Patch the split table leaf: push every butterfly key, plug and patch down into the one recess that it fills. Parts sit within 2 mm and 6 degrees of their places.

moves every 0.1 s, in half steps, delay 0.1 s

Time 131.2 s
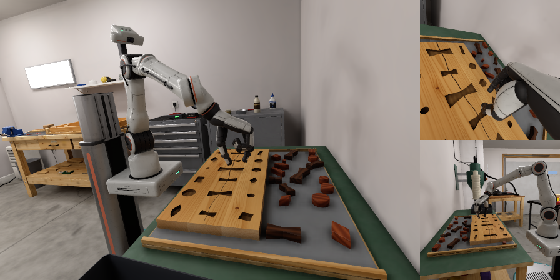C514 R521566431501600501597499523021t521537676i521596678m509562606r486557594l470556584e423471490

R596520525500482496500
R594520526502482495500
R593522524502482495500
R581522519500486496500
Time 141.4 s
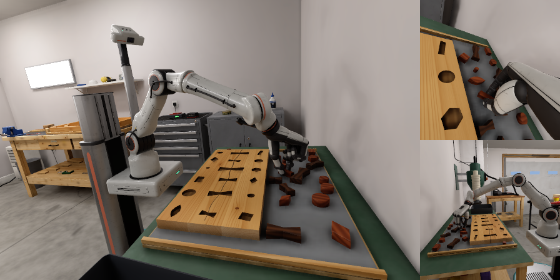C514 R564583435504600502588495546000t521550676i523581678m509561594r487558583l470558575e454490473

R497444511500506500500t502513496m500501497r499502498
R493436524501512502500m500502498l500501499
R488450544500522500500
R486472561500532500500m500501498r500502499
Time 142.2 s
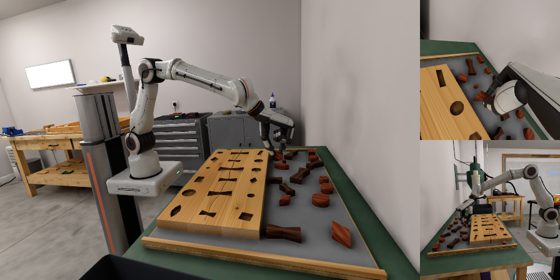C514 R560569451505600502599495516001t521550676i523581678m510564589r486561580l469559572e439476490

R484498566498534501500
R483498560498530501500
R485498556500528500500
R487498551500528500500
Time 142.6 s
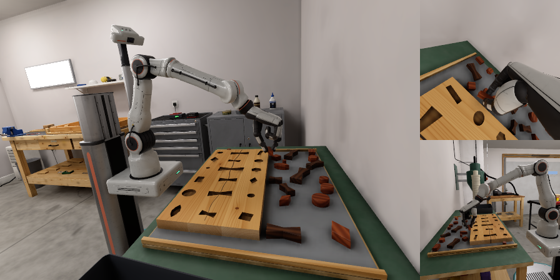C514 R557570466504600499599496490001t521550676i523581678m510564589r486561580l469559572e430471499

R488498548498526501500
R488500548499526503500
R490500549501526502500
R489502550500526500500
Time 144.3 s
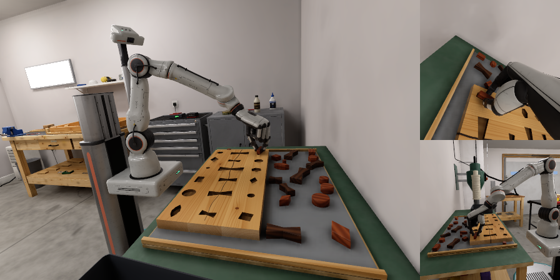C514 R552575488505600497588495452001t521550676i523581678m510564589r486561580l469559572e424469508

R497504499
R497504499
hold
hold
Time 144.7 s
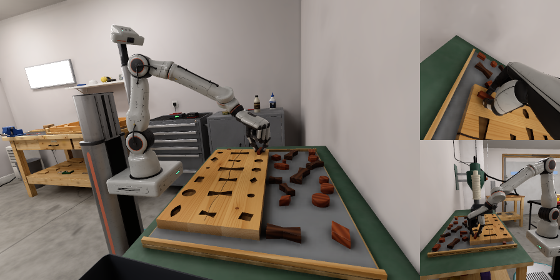C514 R552576488505600497588494453001t521550676i523581678m510564589r486561580l469559572e424469507

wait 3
Rt501506498i501494498
Rt500499500i500499500
Ri500501500
Rt500498500i500501500
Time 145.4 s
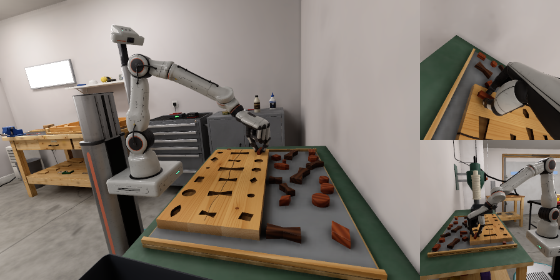C514 R552576488505600497588494453002t522550676i523582678m510564589r486561580l469559572e424469507

Rt500498500i500502499
Rt500496500i500502499
hold
Rt500496500
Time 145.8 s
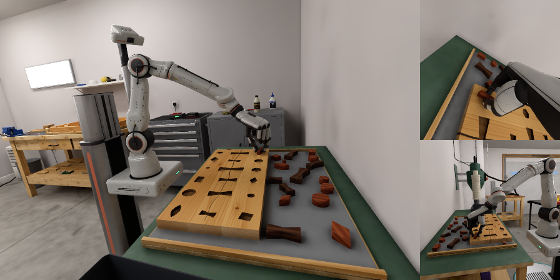C514 R552577488505600497588494453004t522549676i523584678m510564589r486561580l469559572e424469507

R498494501t500490501i499507501m500500503r500498503l500499502
R498486501t500484501i499511500m500498510r500499505l500499505
R493478504503500501500t500488501m500499507r500498505l500498505
R485478506503500505500t500497500i499505500m499499510r500498509l501497508
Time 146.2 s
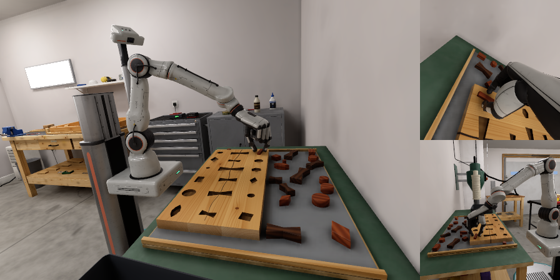C514 R552576488505600497588494453016t522539676i522591678m510563592r486559582l469559575e423469508

R478484510505500509500m499500507l501498506
R474494515507500512500t500503500m499500507r500499506l501499505
R477504513506500510500r500500503
R488512507504498507500m500500503r500500502l501500502
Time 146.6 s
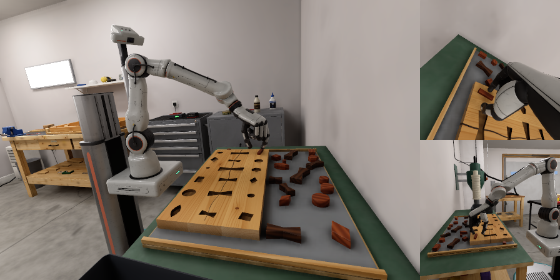C514 R547573490499600500588501452022t522536676i521597678m509562603r486557591l469556583e421469508

R494514501
Rr500500501
hold
hold
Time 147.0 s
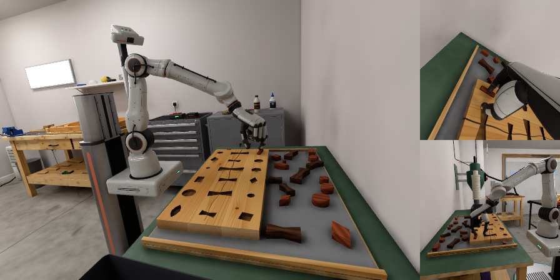C514 R546574491497600501588503453021t522537677i521596678m509561605r486557593l470556584e421468508

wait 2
R500498500501502502500
R508486498
R530478492500504500500
R552478487499506498500
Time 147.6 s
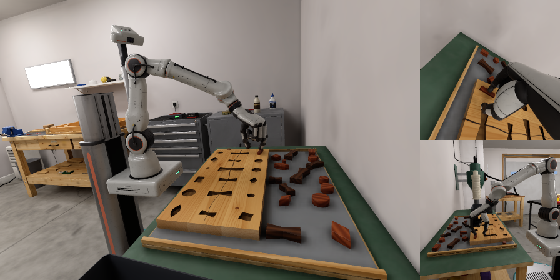C514 R547573491497600502588504452021t522537677i521597678m509561605r486557594l470556584e421469508

R571488484498508497500
R581494480497510495500
R583498481496510493500
R583498481494510494500
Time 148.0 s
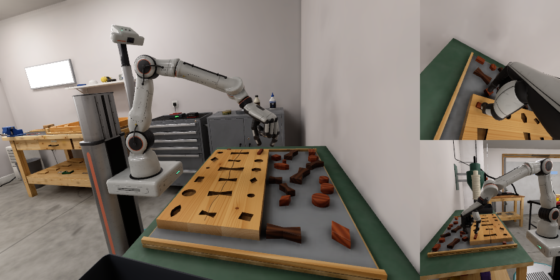C514 R559570489498600501585502448021t522537677i521597678m509561605r486557594l470556584e434472507

R582500479494510494500
R581504480495510491500
R563516486496508493500
R545524491496506493500
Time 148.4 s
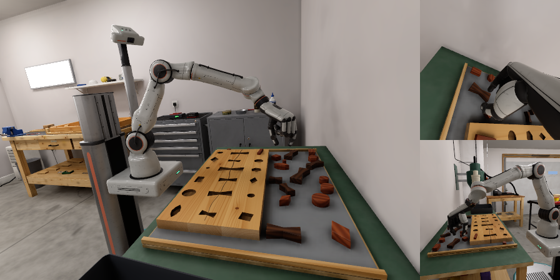C514 R580571484501600498581498441021t522537677i521597678m509561605r486557594l470556584e450479506

R524522494497504495500
R506516499
R498506501
Ri501499500
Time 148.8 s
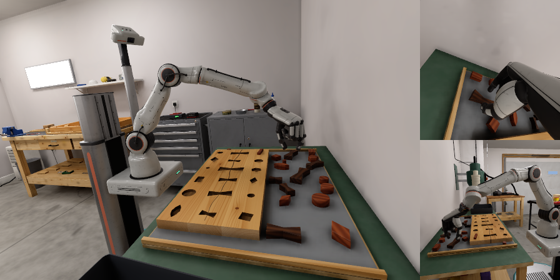C514 R587576482503600497579496438021t522537677i521597678m509561605r486557594l470556585e456483506

hold
Ri500499500
hold
Ri499500500
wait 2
R499508498i500499500
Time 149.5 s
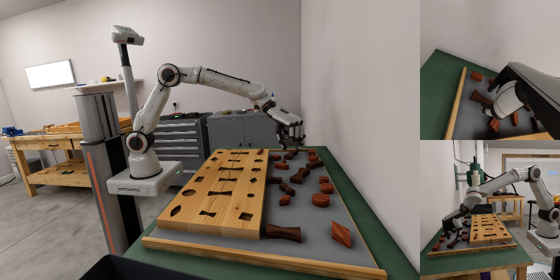C514 R587576483504600496579495439021t522537677i522596678m509561605r486557594l470556585e456483506

R498516497t500504499i500495499m500500499r500500499l500500499
R498520497t500502500i500497500m500501500r499500500l500499500
R497514499t500504500i500495500
R497514499i500496500m500500501r500500501l500500501
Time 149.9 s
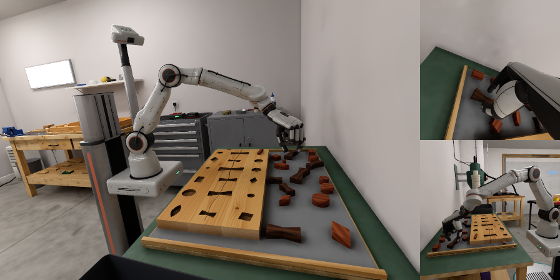C514 R587580482503600496579495439017t522539676i522594678m509562605r486557593l470555584e457483506

R497516499t500503500i500495500
Rt500504500i500496500
hold
Rt499500500
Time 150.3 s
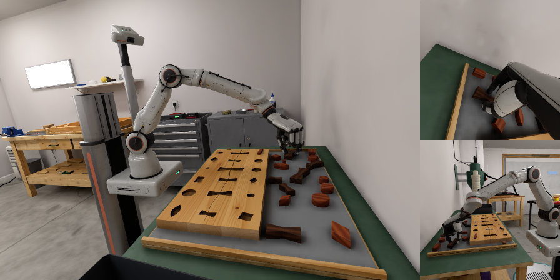C514 R587582482504600496579495439011t522543676i522588678m509562606r486557594l469555585e458484506

Rt500503499i501494498m500500498r500500498l501500498
Rt500501500i500498500m500501500r500500499l501500500
Rt500503500i500496500r499500500
Rt500502501m500500501r500500501
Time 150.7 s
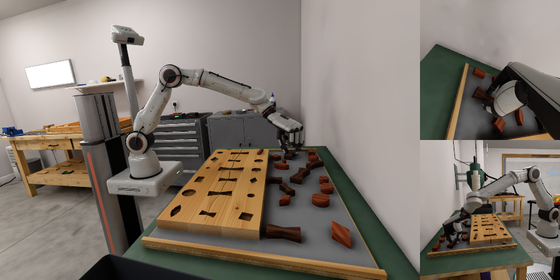C514 R587582482504600496579495439007t522545676i523585678m509562605r486557593l470555584e458484506

Rt499503500i500496500
Rt499504500i500496500
Rt500501500i500499500
Rt501506498i501496498m500500499r500500499l500500499
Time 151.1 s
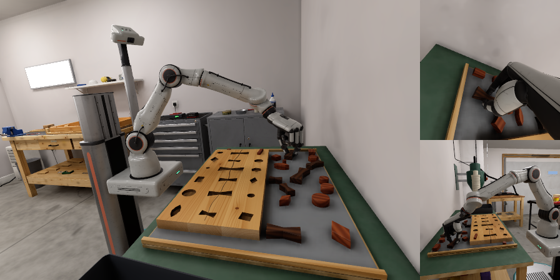C514 R587582482504600496579495439004t521547677i522582679m509562605r486557594l470555585e458484506

Rt501510497i501491497m500499495r500500496l500500496
Rt501513496i502489496l501500496
Rt501511497m500500495r500500496l501501496
Rt501512497i502489496m500500495r500500496l501501496
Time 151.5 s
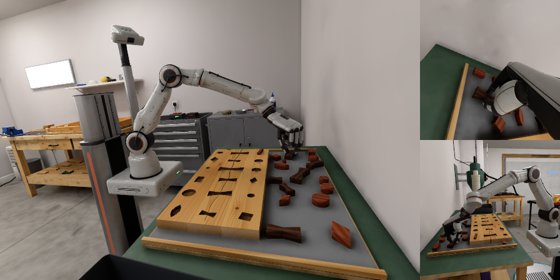C514 R587582482504600496579495439002t521548676i523581678m509561601r486557590l470556581e458484506

Rr500500496
Rm500500496r500501496l500501497
Rm500500496r500501496l500501497
R498490501
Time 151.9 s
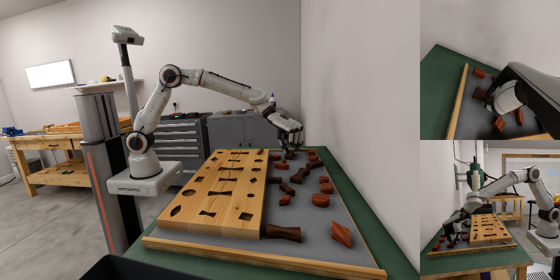C514 R587582482504600496579495439002t521549676i523581678m509562596r486557585l470557577e458484506

R498476501m500500496r499501496l500501497
R493458499499504498500t502512497m500501496l500501497
R485440502499508498500
R471442505500516500500m500501497r500502498l500501498
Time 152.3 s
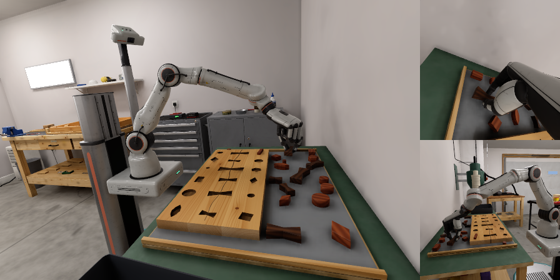C514 R586576482504600496577494437002t521549676i523581678m509562591r486558581l469558573e456483506

R454460507501526502500
R441482510501534502500
R438494512501536502500m500501500r499502499
R438500512501536502500
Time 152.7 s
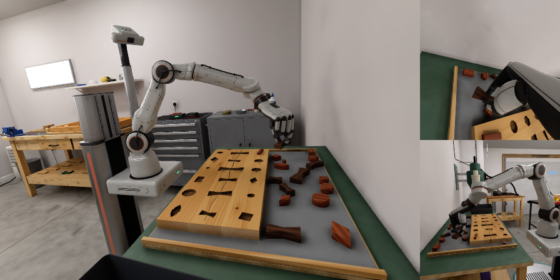C514 R576569484504600496563494422002t522549676i523582678m510563589r486560580l469559572e449478509

R438502512500536504500
R437500510500536504500
R437500510500536504500
R435500511500538504500
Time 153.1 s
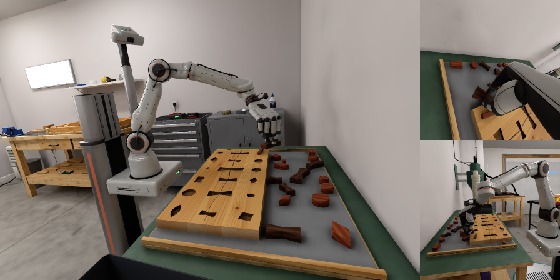C514 R563569487503600496540495408003t522549676i523582678m510564589r485561579l469559572e444476511

R436502513500538504500
R438500512502536503500
R437500510502536503500
R437502510500536504500
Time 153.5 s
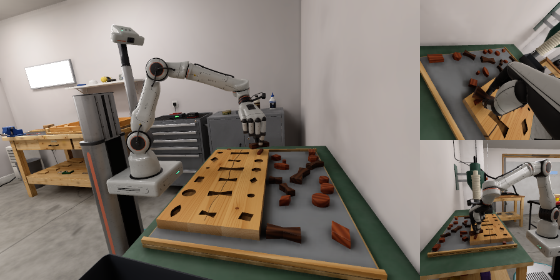C514 R550569489502600496513496401003t522549676i523582678m510564589r485561579l469559572e441475513

R437502510500536504500
R438500512502536503500
R437502510502538503500
R443510509500534504500
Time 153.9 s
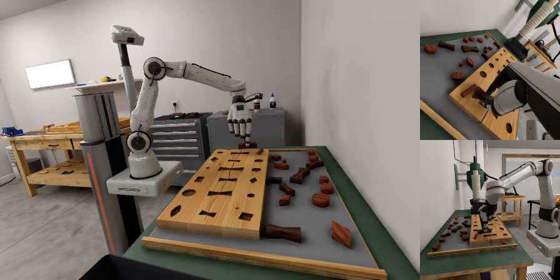C514 R536569492501600496486496401003t522549676i523582678m510564589r485561579l469559572e438473513

R456520506500524504500
R471524505502516503500
R487520501501508502500
R495512498
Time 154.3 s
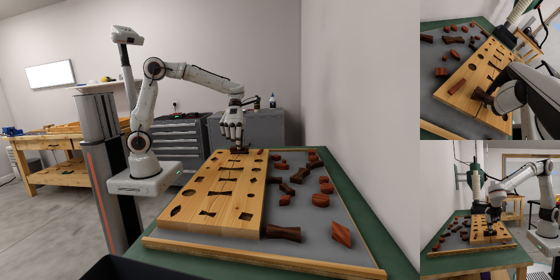C514 R528573493499600497470497405003t522549676i523582678m510564589r485561579l469559572e438473514

R497506499
R497502499501500502500
hold
hold
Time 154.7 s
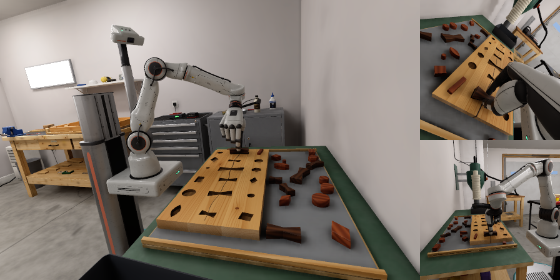C514 R528574493498600497469496405003t522549676i523582678m510564589r485561579l469559572e439474514

hold
R499500498502500499500
R501502497
R499504498502498499500
R499506498
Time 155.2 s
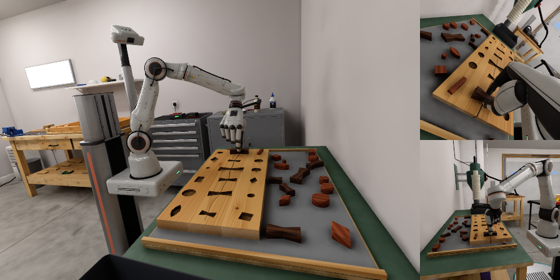C514 R528575493498600498470497405003t522549676i523582678m510564589r485561579l469559572e439474514

R497506499
R497506499
hold
R497500499
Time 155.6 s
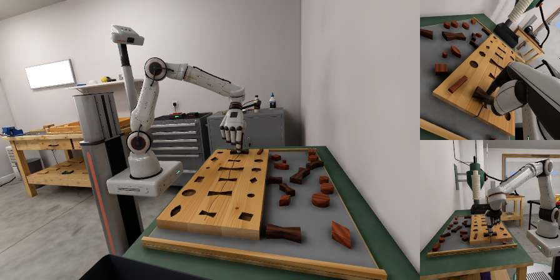C514 R528576493499600498470498405003t522549676i523582678m510564589r485561579l469559572e439474514

hold
hold
hold
Rt501506498i501494498
Rt500499500i500499500
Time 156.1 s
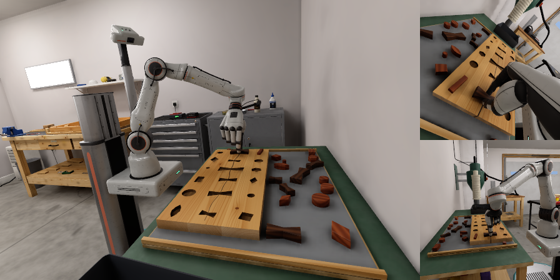C514 R528576493499600498470498405003t522549676i523582678m510564589r485561579l469559572e439474514

Ri500501500
Rt500498500i500501500
Rt500498500i500502499
Rt500497500i499502499
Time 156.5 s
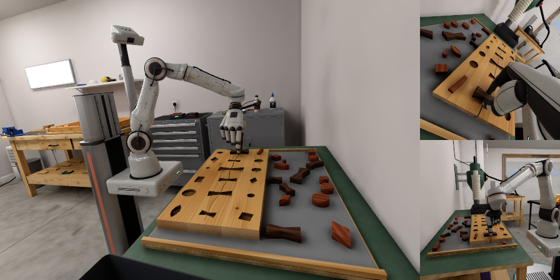C514 R528576493499600498470498405005t522548676i523584678m510564589r485561579l469559572e439474514

Rt500490500i499510500m500498504r500498505l501498505
Rt500488501m500499505
Rt499489501i499507501m499498510r500497510l501497508
Rt499492500m499500507r500499506l500499505
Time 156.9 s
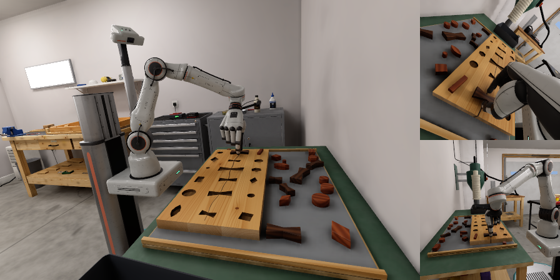C514 R528576493499600498470498405017t522540676i522593678m510563594r485559584l469557576e439474514

R499494498t500492500i500502500m500500504r500500505l500500504
R500486500i500501500m500500503r500500503l501500502
R501478506502500499500t500500501m500500503r500500503l501500502
R503478514503500498500t500504500l501500502
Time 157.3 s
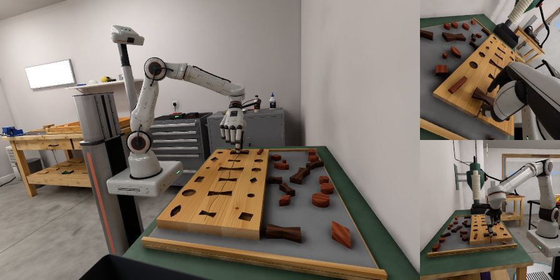C514 R529575494499600498470498405026t521531676i522596678m509562600r486558591l469556582e439474514

R505484522505500497500t500505500m500500503r500499502l500500502
R508496530507500496500m500500503
R507504526507500496500t500502500m500500503r500499501l501499501
R503512514l501499501
